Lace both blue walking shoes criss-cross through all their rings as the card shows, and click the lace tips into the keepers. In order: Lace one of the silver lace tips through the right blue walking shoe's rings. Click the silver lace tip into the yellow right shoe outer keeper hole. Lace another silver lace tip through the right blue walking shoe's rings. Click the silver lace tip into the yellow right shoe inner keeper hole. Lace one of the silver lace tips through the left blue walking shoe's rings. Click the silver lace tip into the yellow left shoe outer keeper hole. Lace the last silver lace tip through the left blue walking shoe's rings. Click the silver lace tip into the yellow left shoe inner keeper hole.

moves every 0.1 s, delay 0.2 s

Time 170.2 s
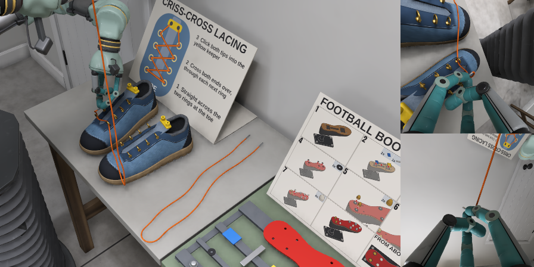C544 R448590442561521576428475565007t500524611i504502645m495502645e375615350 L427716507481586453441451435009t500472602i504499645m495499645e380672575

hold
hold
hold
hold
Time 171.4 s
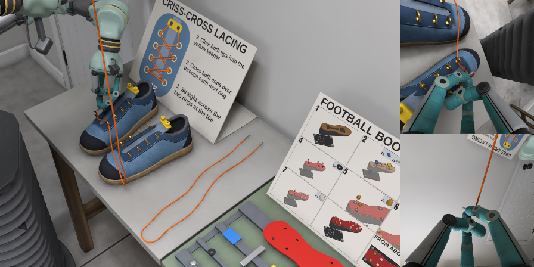C544 R448590442561521576428475565007t500524611i504502645m495502645e375615350 L427716507481586453441451435009t500472602i504499645m495499645e380672575

R510518501496500496500
R517527503494499494500
R525535504492499491500
R532539505490499489500
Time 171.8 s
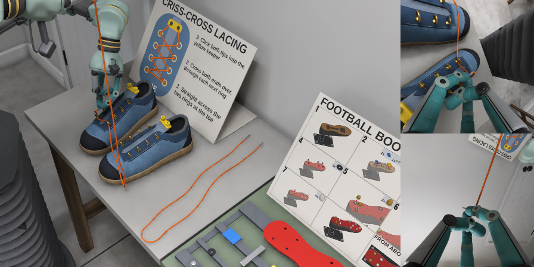C544 R449592442561521576427477565007t500524611i504502645m495502645e376616350 L427716507481586453441451435009t500472602i504499645m495499645e380672575

R536541507488499487500
R537540510487498487500
R536540514487498486500e528507512
R536540517487498486500e528506516
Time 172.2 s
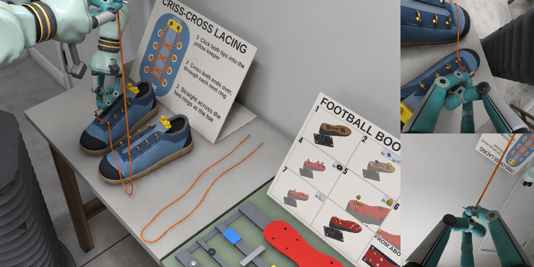C544 R458604444563522575425491566007t500524611i504502645m495502645e381619349 L427716507481586453441451435009t500472602i504499645m495499645e380672575

R535540520487499486500e527503520
R534540523486498486500
R533540524486498487500
R533539524485497487500
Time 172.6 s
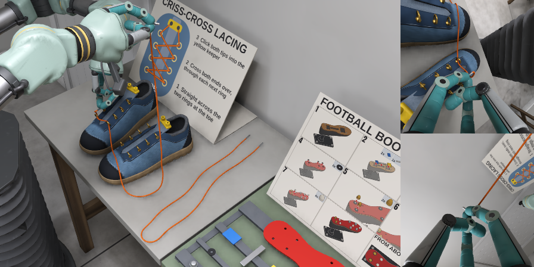C544 R473619449565524572424515563007t500524611i504502645m495502645e389621354 L427717507481586453441451435009t500472602i504499645m495499645e380672575

R533539522484497488500
R534539521482496488500
R536539518481496489500
R538539515481495489500
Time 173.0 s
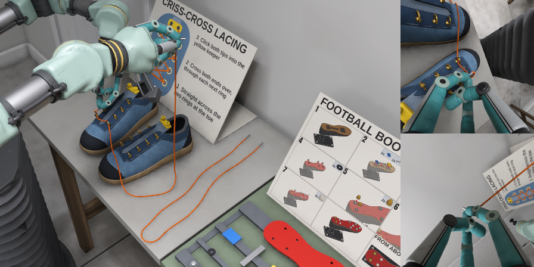C544 R483631456566526570426534558007t500524611i504502645m495502645e398621362 L427716507481586453441451435009t500472602i504499645m495499645e380672575

R538539509481495490500
R537539504481495490500
R531539495480495490500
R524539486480495490500
